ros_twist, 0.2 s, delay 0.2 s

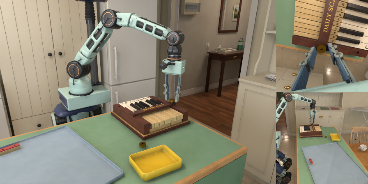R 523 295 111, -1 0 -100, -89 -46 1, 38. Base. Camera 1254 -379 472, -79 52 -32, 55 84 0

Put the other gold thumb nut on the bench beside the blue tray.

twist: {linear: {x: 0.000, y: 0.002, z: -0.001}, angular: {x: -0.03, y: -0.02, z: -2.21}}
gripper: {position: 0.038}
cmd_vel: {linear: {x: 0.000, y: 0.000}, angular: {z: 0.00}}
